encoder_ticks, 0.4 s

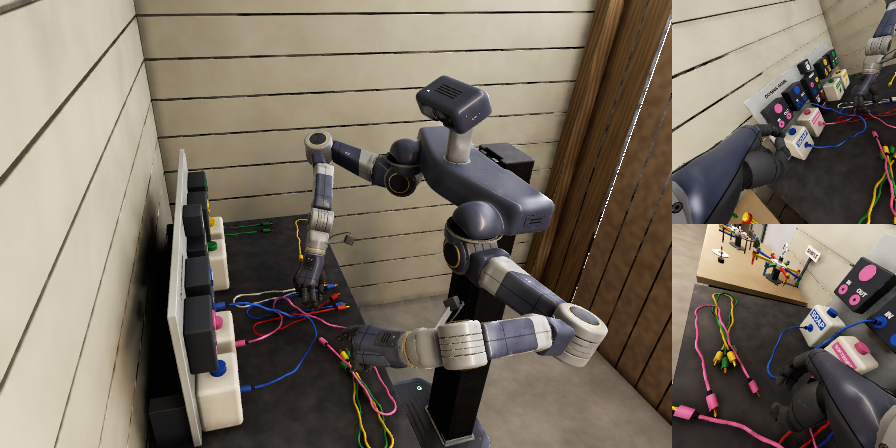R joints 38 95 -112 112 72 -31 37, 401 -16 122, -12 10 -99, 64 77 0, 24, tips 15 28 124, 24 66 125, 6 67 125, -10 40 66, -22 40 60. L joints 97 90 -71 81 135 -81 -48, 409 425 335, 13 -32 -94, -75 59 -30, 0, tips 32 -78 94, 29 -110 121, 5 -40 64, -10 -38 58, -22 -38 54. Torso joints 603. Base. Camera 639 1028 1014, -23 -83 -51, -97 25 2
2477,3132,772,3322,2866,1696,2471,24,15,28,124,24,66,125,6,67,125,-10,40,66,-22,40,60,3148,3072,1240,2967,3586,1130,1501,0,32,-78,94,29,-110,121,5,-40,64,-10,-38,58,-22,-38,54,603,0,0,2048

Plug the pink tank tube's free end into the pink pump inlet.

2530,3022,697,3368,2719,1741,2434,24,15,28,124,24,66,125,6,67,125,-10,40,66,-21,40,60,3148,3072,1239,2966,3586,1130,1500,0,32,-78,94,29,-110,121,5,-40,64,-10,-37,59,-22,-38,54,603,0,0,2048
